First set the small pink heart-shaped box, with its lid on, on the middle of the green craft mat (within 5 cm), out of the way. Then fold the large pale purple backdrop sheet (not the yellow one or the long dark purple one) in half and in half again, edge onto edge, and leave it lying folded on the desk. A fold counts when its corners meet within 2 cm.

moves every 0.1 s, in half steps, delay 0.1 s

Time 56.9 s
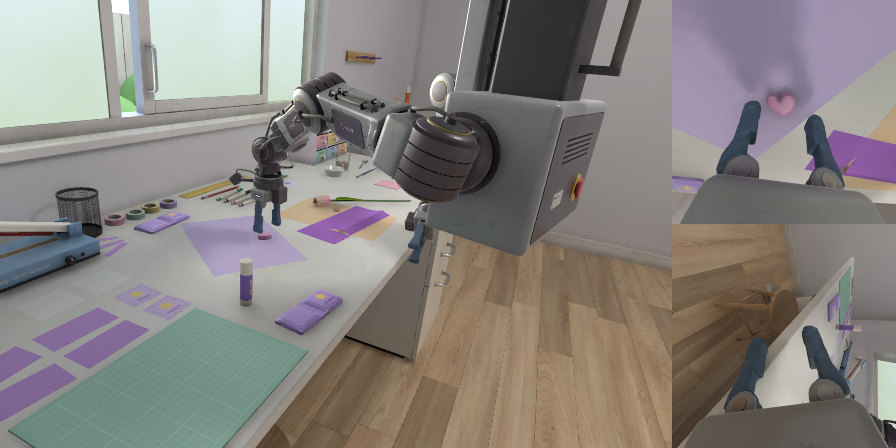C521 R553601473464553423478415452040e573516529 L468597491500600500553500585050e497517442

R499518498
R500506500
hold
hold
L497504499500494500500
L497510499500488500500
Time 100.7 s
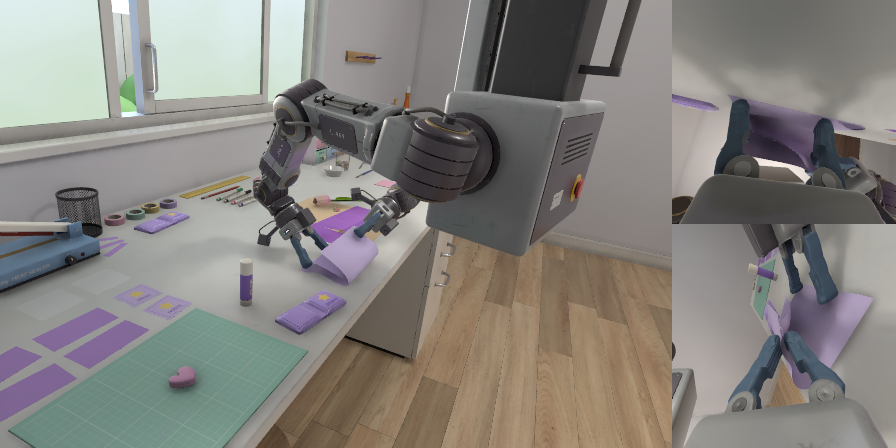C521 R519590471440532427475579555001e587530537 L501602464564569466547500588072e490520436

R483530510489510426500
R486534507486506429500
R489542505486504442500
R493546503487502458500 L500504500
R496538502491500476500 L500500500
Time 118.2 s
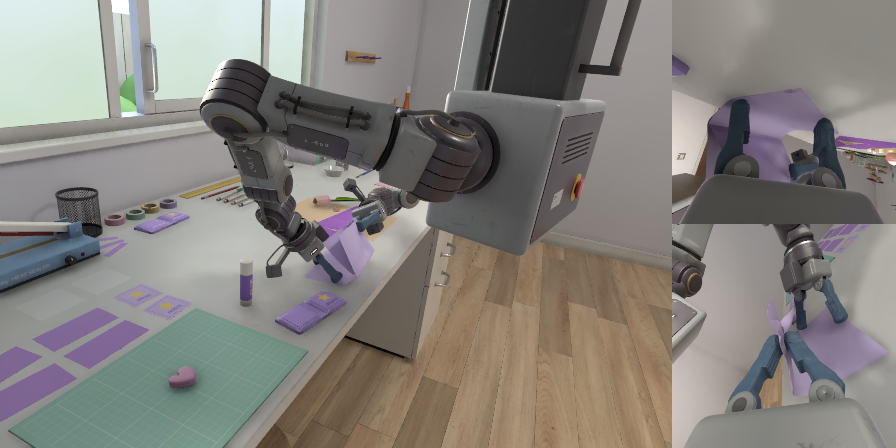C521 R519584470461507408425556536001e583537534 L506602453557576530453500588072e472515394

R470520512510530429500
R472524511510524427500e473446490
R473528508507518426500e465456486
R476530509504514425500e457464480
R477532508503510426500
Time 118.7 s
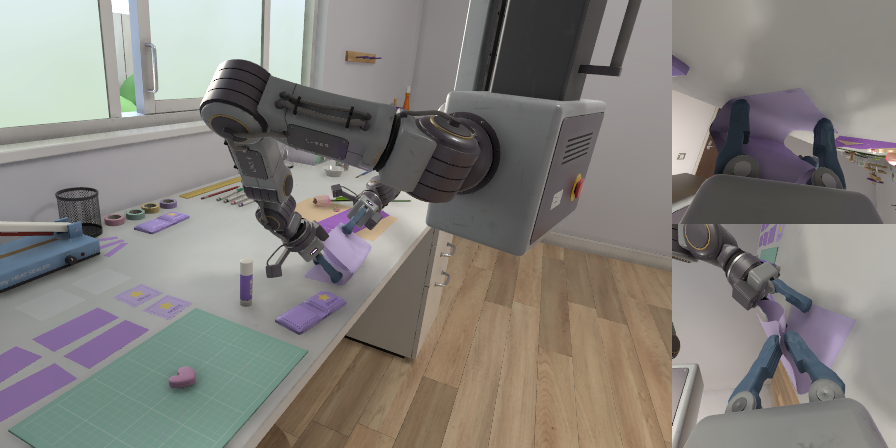C521 R512590472455537419474582551001e578527533 L506602453557576530453500588072e472515394

R481540507497506428500
R485546505494504436500
R492548502494502454500
R496542500496502473500
R500530500 L499498498
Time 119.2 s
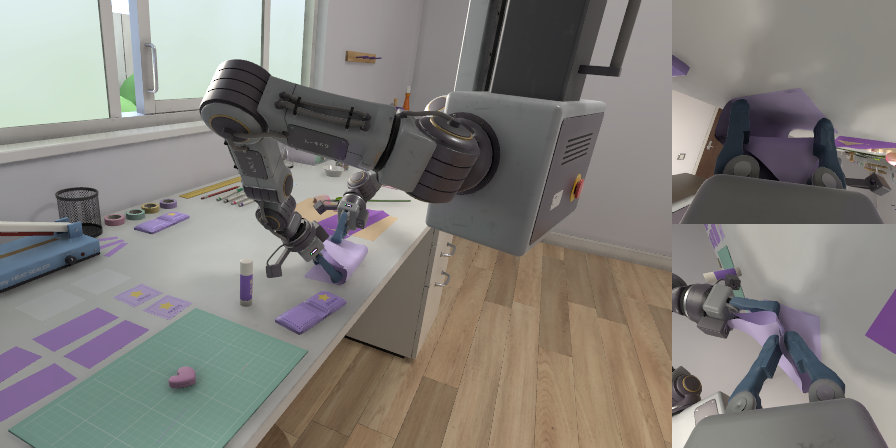C521 R509598473472551419513586550001e570529529 L506602453557576530453500588072e472515394

R500516500500500496500 L493490494
L473476484498500505500
L453464476497500508500
L436454468493500514500
L435446466489502519500
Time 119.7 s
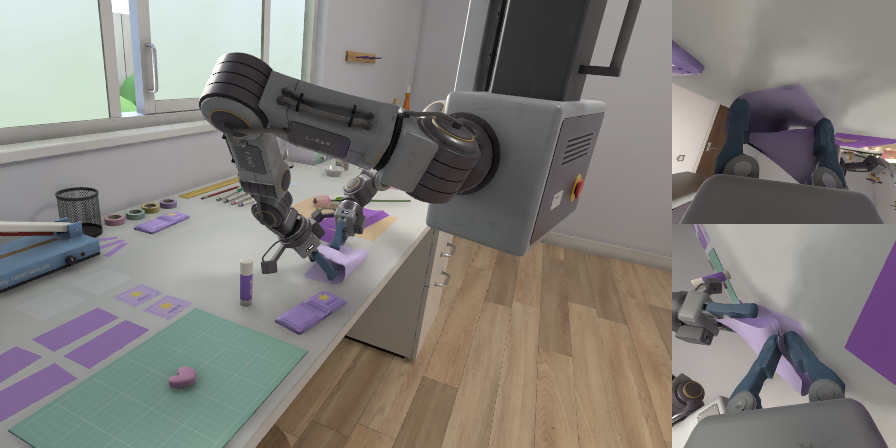C521 R509601473474552419516586549001e570530528 L503599451556578530453500588072e473512391

R500502500 L458432478486502527500
L485424492485506534500
L511434504488514535500
L522450509492524535500
L529468510497534530500
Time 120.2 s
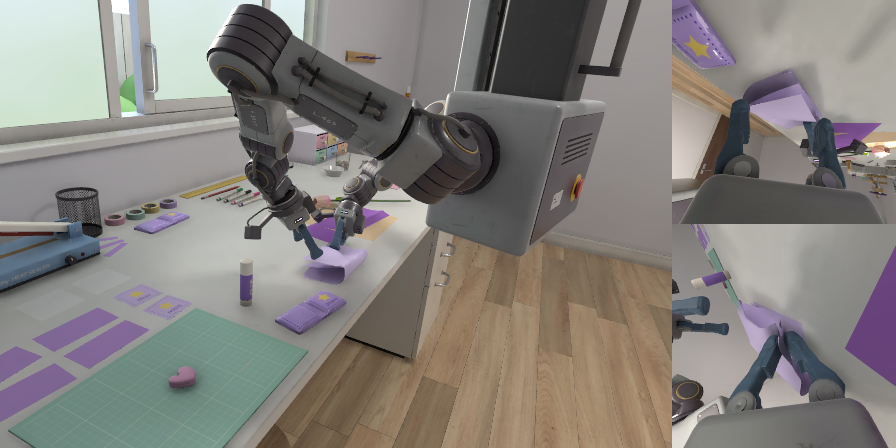C521 R509601473474552419516586549001e570530528 L496586447541588522456498590072e478498388

L533478513500540529500
L535484512501542526500
L534486515501542526500
L534488515501542526500
L535492517501542526500
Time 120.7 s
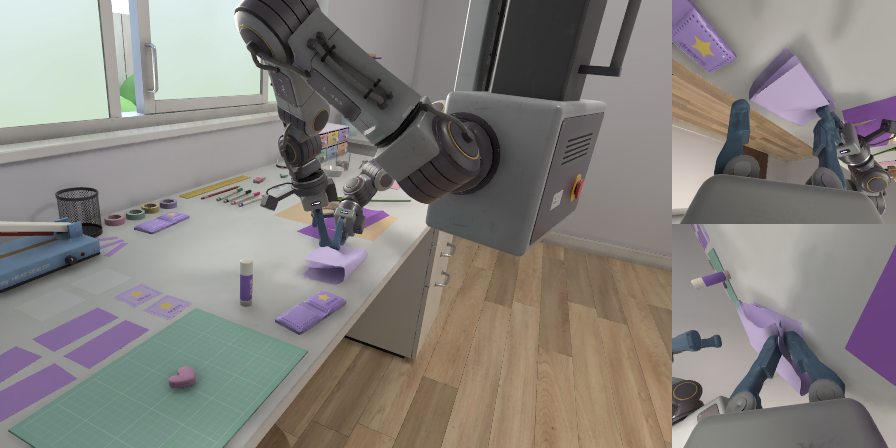C521 R509601473474552419516586549001e570530528 L502581450526596512481492598072e484488397

L539502521499542525500
L543516526494542525500
L545526530492542526500
L544530532491542524500
L538526529494536520500
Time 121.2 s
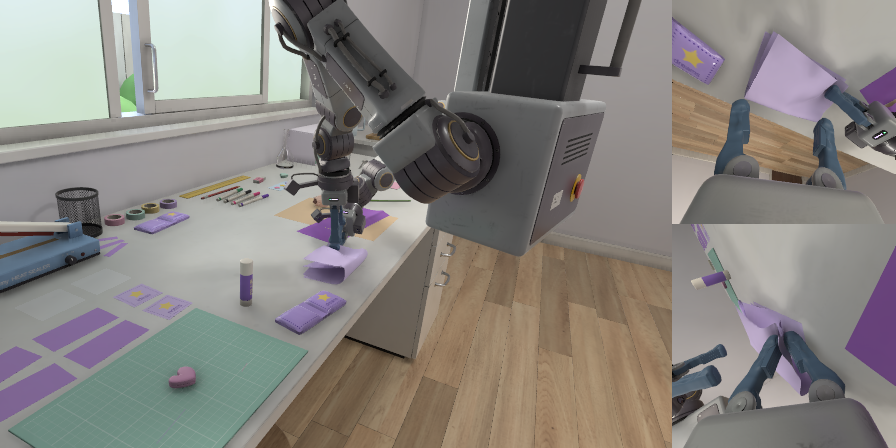C521 R509601473474552419516586549001e570530528 L510582454511599505512494599072e492484412

L531520523494528516500
L519514513498516510500
L510506506498508505500
L503502501
hold
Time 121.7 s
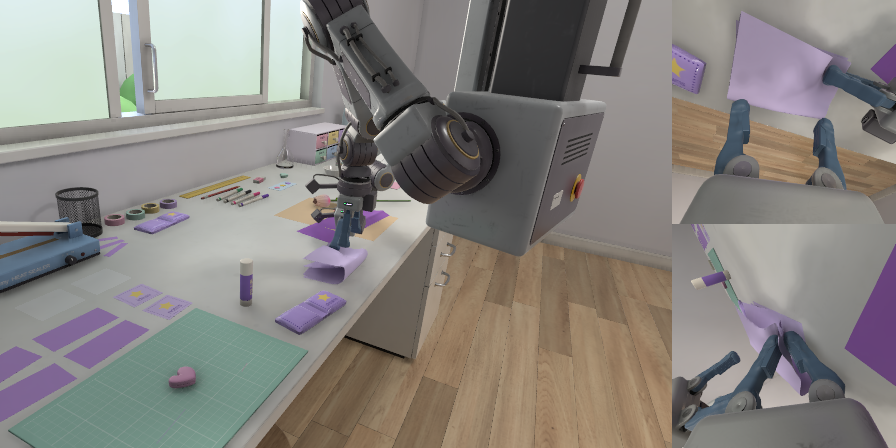C521 R509601473474552419516586549001e570530528 L516586458500600500531500595072e500484424

hold
L504510498500504500500
L508520498500508500500
L514534496500514500500
L515542495500514500500
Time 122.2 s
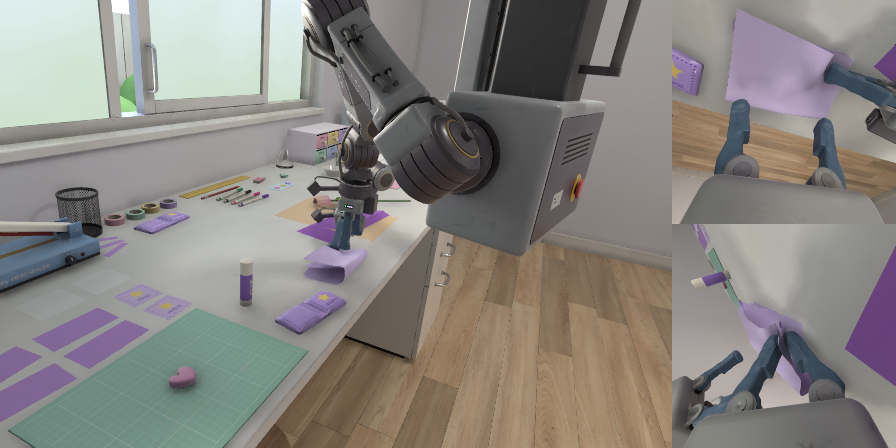C521 R509601473474552419516586549001e570530528 L516589458500600500534500594072e500486426

L515542495
L514540496
L510536498502496499500
L509532496500492500500
L507530497500490500500
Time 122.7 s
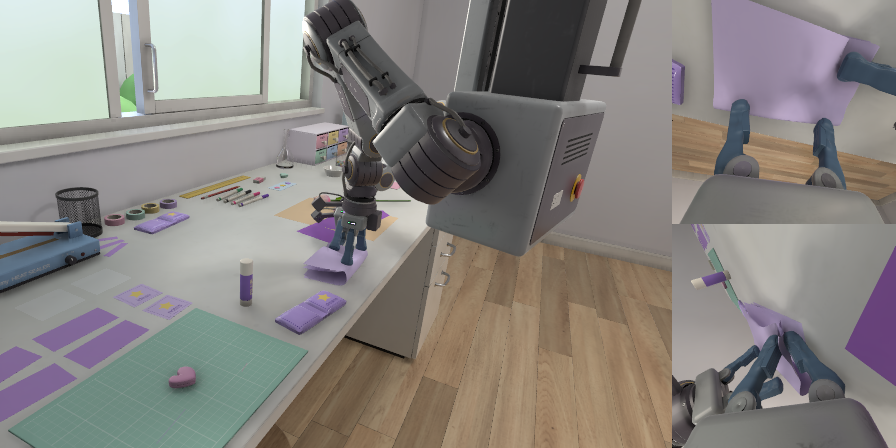C521 R509601473474552419516586549001e570530528 L519597457500600500536500593072e500491432

L507528497500490500500
L506522499500492500500
L504518498500494500500
hold
L502506499
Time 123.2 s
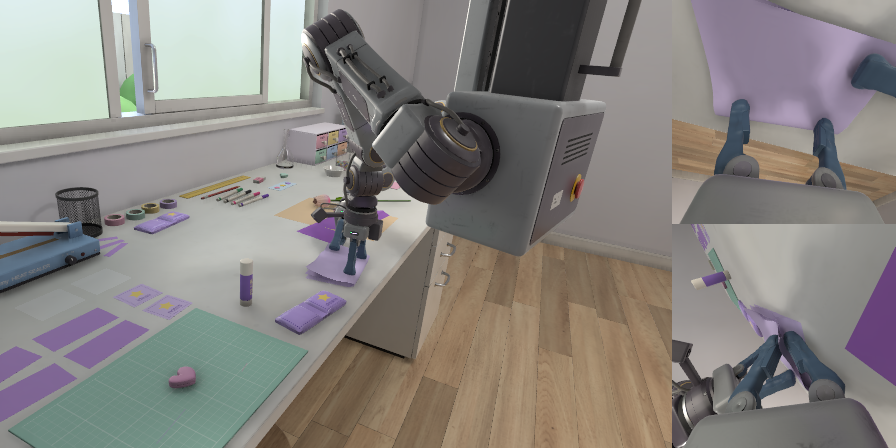C521 R509601473474552419516586549001e570530528 L520601457500600500532500595072e500494434

hold
hold
L502504499500498500500
R500500500500500500510 L502506499
R500498500
R500496500 L500506500
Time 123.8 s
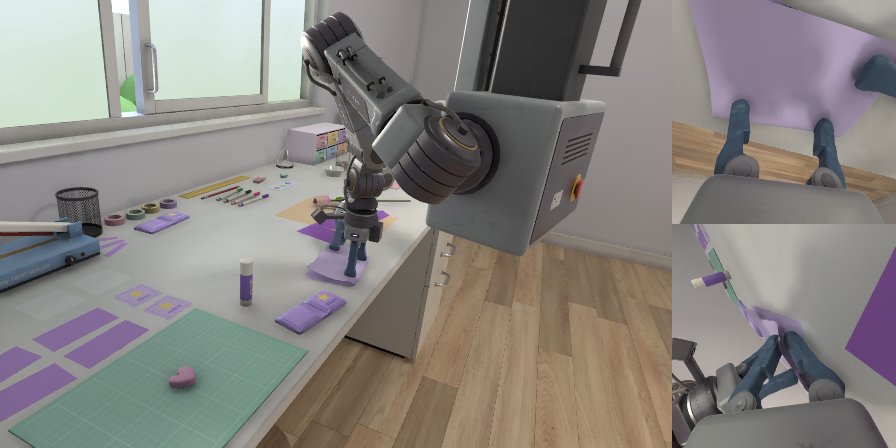C521 R509601473474552419516586549002e570530528 L520602457500600500531500595072e500495434

R501494502
R502494508
R508494523
R513494536
R516494548 L500502500
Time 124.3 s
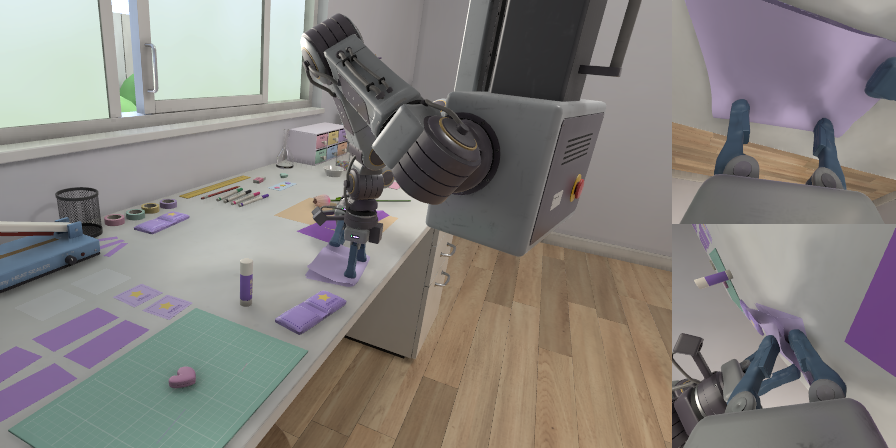C521 R509599475474552419516586549012e570529529 L520602457500600500530500595072e500496435

R516496552
R513498541 L500506500
R508498525 L500508500
hold
hold
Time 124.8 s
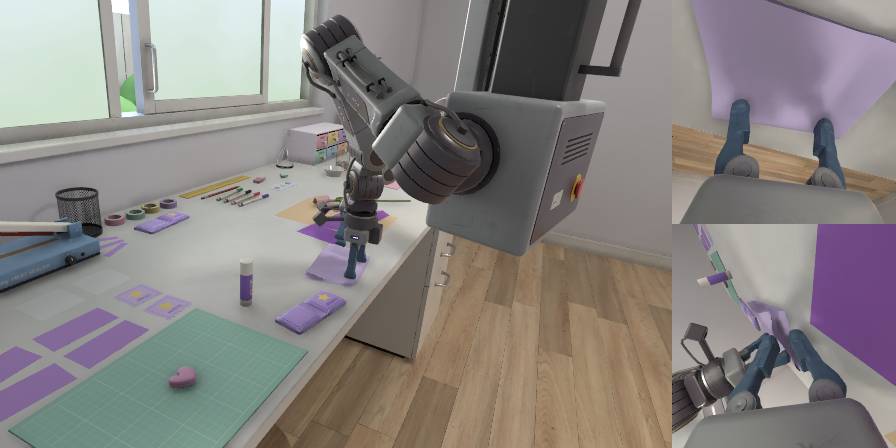C521 R512598483474552419515586549012e574528531 L520603457500600500530500595072e500496435

hold
hold
L502498499
L502492499
L500478500
L499462498
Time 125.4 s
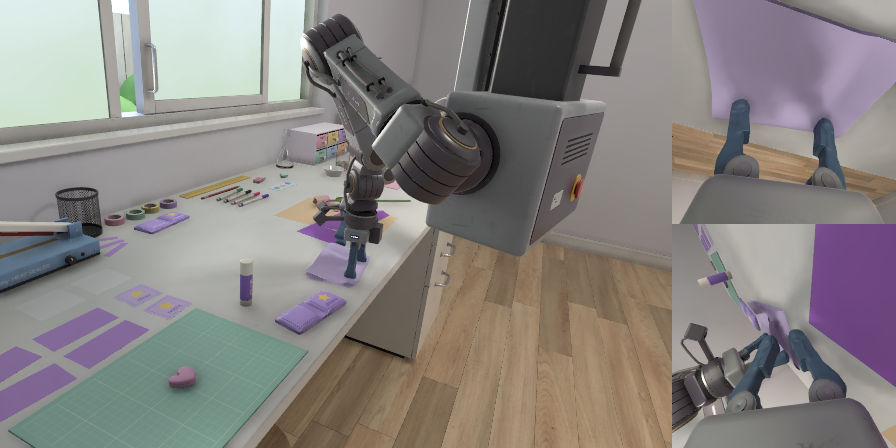C521 R512598483474552419516586549012e574528531 L520602457500600500530500595072e500495434

R503496505 L498442490e495456462
R505492515500500500528 L497424479
R509484529 L492408464
R513478536 L491398453
R513476536 L490406451
